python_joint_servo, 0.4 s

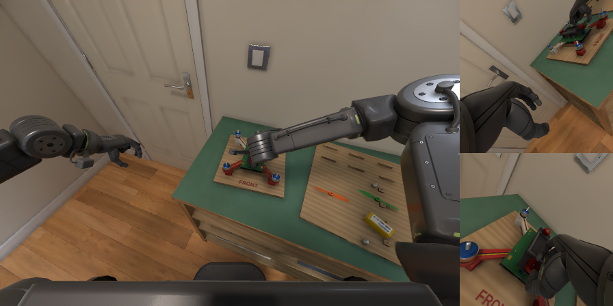R joints 104 29 -122 120 52 -74 116, 482 -92 96, -1 1 -100, 97 -26 -2, 10, tips 14 23 90, 15 54 91, 5 37 56, -8 35 49, -18 34 45. L joints 120 91 -121 126 85 -53 7, 428 316 173, 0 0 -100, -87 50 0, 32, tips 13 -17 104, 20 -62 105, 5 -62 105, -8 -34 55, -18 -32 50. Torso joints 756. Base. Head 0 50. Camera 128 0 562, 64 0 -77, 0 -100 0
right.servo_j([1.815, 0.509, -2.123, 2.087, 0.909, -1.299, 2.029])
right.gripper.move(0.010)
right.move_thumb(0.014, 0.023, 0.090)
right.move_index(0.015, 0.054, 0.091)
right.move_middle(0.005, 0.037, 0.056)
right.move_ring(-0.008, 0.035, 0.049)
right.move_little(-0.018, 0.034, 0.045)
left.servo_j([2.098, 1.593, -2.113, 2.201, 1.478, -0.921, 0.115])
left.gripper.move(0.032)
left.move_thumb(0.013, -0.017, 0.104)
left.move_index(0.020, -0.062, 0.105)
left.move_middle(0.005, -0.062, 0.105)
left.move_ring(-0.008, -0.034, 0.055)
left.move_little(-0.018, -0.032, 0.050)
torso.move(0.756)
base.move(0.000, 0.000, 0.000)
head.move(0.002, 0.871)

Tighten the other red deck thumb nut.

right.servo_j([1.926, 0.469, -2.259, 2.103, 0.890, -1.150, 2.022])
right.gripper.move(0.013)
right.move_thumb(0.013, 0.021, 0.090)
right.move_index(0.015, 0.056, 0.091)
right.move_middle(0.005, 0.037, 0.055)
right.move_ring(-0.008, 0.035, 0.050)
left.servo_j([2.099, 1.592, -2.111, 2.202, 1.480, -0.923, 0.117])
left.move_index(0.020, -0.061, 0.105)
left.move_ring(-0.008, -0.034, 0.056)
left.move_little(-0.018, -0.032, 0.049)
torso.move(0.755)
